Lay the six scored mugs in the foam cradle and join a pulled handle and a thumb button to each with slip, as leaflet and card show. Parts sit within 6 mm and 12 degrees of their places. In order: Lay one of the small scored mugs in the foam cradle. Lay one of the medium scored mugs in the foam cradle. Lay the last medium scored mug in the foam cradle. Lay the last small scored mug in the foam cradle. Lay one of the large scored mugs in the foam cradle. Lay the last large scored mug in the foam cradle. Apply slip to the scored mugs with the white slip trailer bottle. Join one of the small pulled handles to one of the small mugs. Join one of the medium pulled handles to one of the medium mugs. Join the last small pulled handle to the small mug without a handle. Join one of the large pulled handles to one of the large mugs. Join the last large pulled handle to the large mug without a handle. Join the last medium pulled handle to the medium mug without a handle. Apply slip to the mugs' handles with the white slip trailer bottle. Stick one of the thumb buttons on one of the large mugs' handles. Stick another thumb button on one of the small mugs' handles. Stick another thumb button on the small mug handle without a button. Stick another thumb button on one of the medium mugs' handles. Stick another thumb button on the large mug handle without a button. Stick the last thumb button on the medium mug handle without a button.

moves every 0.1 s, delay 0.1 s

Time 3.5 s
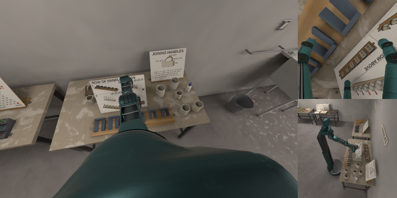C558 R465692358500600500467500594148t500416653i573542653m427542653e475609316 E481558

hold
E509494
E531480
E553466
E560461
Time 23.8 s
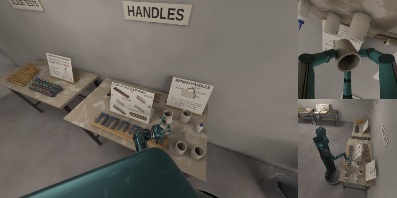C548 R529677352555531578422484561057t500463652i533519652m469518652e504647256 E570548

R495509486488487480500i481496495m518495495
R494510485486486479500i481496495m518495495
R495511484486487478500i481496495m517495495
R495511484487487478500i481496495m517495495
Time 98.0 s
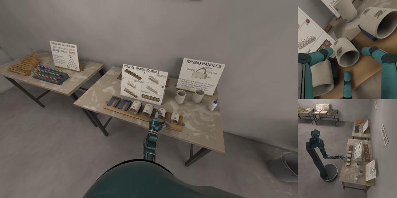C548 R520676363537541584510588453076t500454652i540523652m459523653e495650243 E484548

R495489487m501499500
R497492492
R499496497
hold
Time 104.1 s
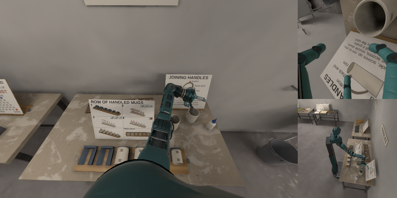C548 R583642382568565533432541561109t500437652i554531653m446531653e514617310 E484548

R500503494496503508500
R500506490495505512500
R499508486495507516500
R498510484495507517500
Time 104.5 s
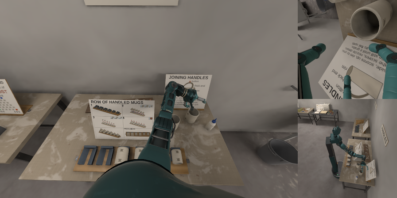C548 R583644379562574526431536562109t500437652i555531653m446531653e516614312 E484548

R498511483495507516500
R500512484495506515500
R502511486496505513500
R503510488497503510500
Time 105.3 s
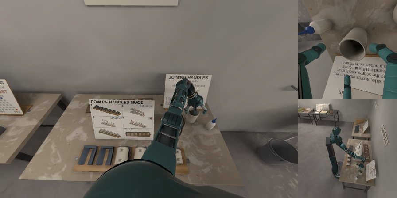C548 R583653368534593511430518569109t500437652i555531653m446531653e524607313 E484548

hold
R500502500t500506500i498499500m502499500
R500511500500498500500i496498500m504498500
R499520500500496500500
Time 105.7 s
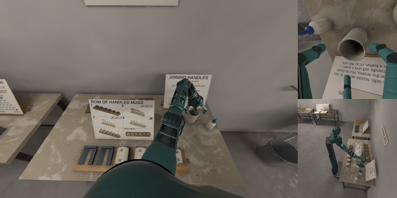C548 R583654368534593511430518569108t500438652i554531653m446531653e525607313 E484548

R499522500t500499500i499500500m500500499
R500520500500499500500t500502500i495497500m504498500
R500516500t500499500i498499500m502499500
R500512500t500501500i497498500m504498500
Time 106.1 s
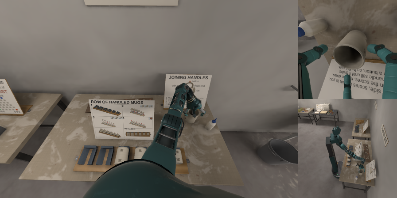C548 R583662368534593512428518567101t500442652i551529653m449530652e524609312 E484548

R500508500t500506500i491495500m509495500
R500504500t500501500i501500500m499500500
Rt500499500
R500500500
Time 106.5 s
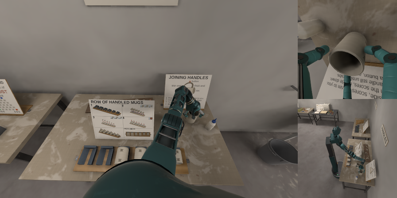C548 R583666368534593512428518567089t500446652i545526653m455526653e524609312 E484548

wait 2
Rt500503500i498499500m502499500
Rt500506500i496498500m504498500
hold
Rt500505500i496498500m504498500
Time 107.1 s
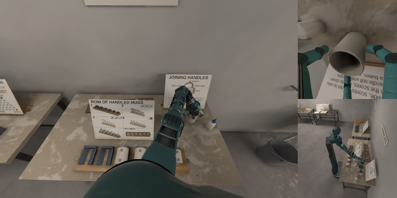C548 R583666368534593512428518567094t500445652i548528653m452528653e524609312 E484548

Rt500505500i496498500m504498500
Rt500505500i496498500m504498500
Rt500505500i496498500m504498500
Rt500499500i500500499m504498500
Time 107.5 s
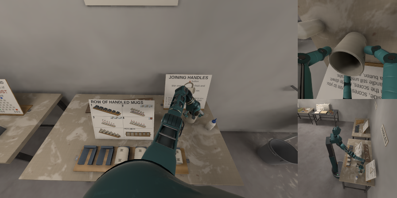C548 R583666368534593512428518567084t500451652i544526653m456525653e524609312 E484548

Rt500501500i499499500m501499500
Rt500510498i488493498m512493498
Rt500520496i476486495m522487494
Rt500525494i470482491m529483491
Ri471483492
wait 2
R500488501
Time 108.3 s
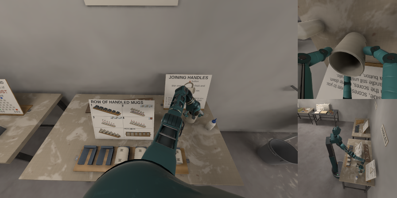C548 R583667368533594512428518567079t500453652i542524652m459524652e525609313 E484548

R498477502502501499500
R492473504508503496500
R483474505514506493500
R475480505520509492500
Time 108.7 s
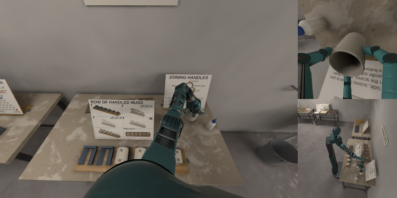C548 R581659369536592516429516569079t500453652i542524652m459524652e522612311 E484548

R470487503524511492500
R469490497526511492500
R469489492526510493500
R468488487527510494500
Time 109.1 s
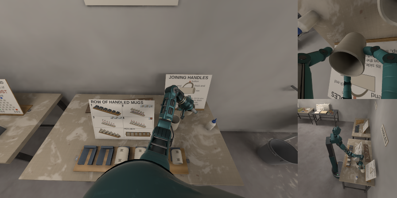C548 R570652370551577539442498581079t500453652i542524652m459524652e512626302 E484548

R467486483527510495500
R466484479527510496500
R465482475528509498500
R465480472529508499500
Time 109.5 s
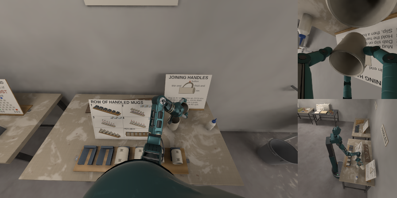C548 R556646363563553556453468582079t500453652i542524652m459524652e502639287 E484548

R465478470529507500500
R464478469529506501500
R463478468529505503500
R462479470528504505500
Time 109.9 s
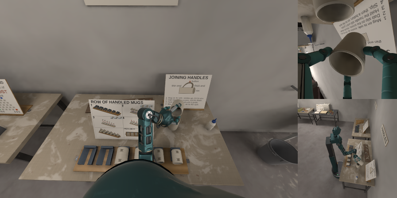C548 R540636350570526566462435566079t500453652i542524652m459524652e494646269 E484548

R461481472528503507500
R460485474528501510500
R458490476527500512500
R456495479525499515500
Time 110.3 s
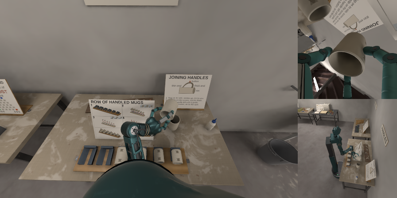C548 R523628338572505569474410534079t500453652i542524652m459524652e493649254 E484548

R454500481523497517500
R451507483520496520500
R448512483517495521500
R445516482514494521500i473483492
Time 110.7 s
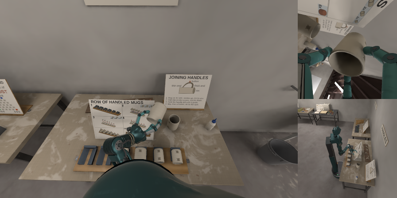C548 R502628329570500571499400500079t500453652i542524652m459524652e495650246 E484548

R444519481511493521500i473483492m528483492
R445521479508492521500i473483492m528483492
R446522477506490519500i473483492m528483492
R447522475504489518500i473482492m528483492
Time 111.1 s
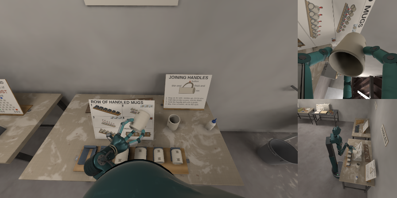C548 R479636320562509578532406485079t500453652i542524652m459524652e497650245 E484548

R448522472502489517500i473482492m528483492
R450522469501488515500i473482492m528483492
R452522467500487514500i473482492m528483492
R455524465498486514500i473482492m528483492
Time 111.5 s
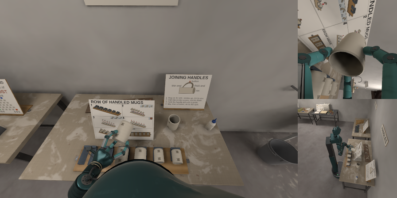C548 R456646308545519587557419488079t500453652i542524652m459524652e498650245 E484548

R459524464498486513500i473482492m528483492
R465524465497487511500i473482492m528483492
R471523468497489509500i473483492m528483492
R477522473497491507500i473483492m528482491
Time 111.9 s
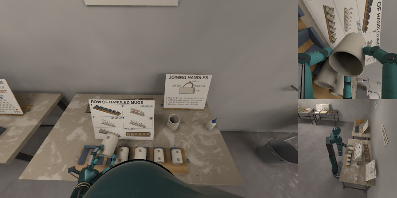C548 R438656292523530593573431504078t500453652i542524652m459524652e499650246 E484548

R483521479497492505500i473483492m527482491
R489520486498494503500i473482492m527482492
R494517493499496502500i474482492m527482492
R497510498i474483492m527482491
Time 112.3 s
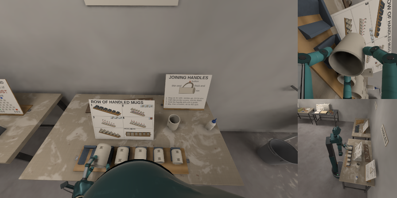C548 R430666283510535593577438515078t500453652i541524652m459524652e500649247 E484548

R499503499i474483492m527482491
Ri474482492m527482491
Ri474482492m527482492
R500500500i474482492m527482492
R500507502502499498500i474482492m527482491
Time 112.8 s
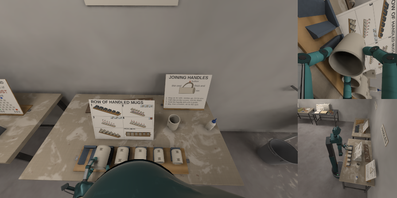C548 R429669282508536593578439516078t500453652i541524652m459524652e501649247 E484548

R500514505504499497500i474482492m527482491
R500513504503499498500i474482492m527482491
R500508502i474482492m527482492
R500505501i474482492m527482492
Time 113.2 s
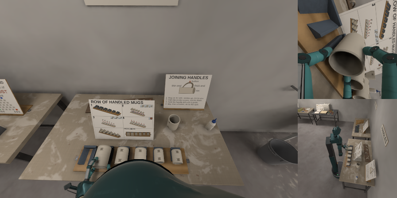C548 R429673284508532594576436515078t500453652i541524652m459524652e502649247 E484548

R501503500i474482492m527481491
R501501500i474482492m527481491
R500501500i474482492m527481491
Ri474482492m527481491
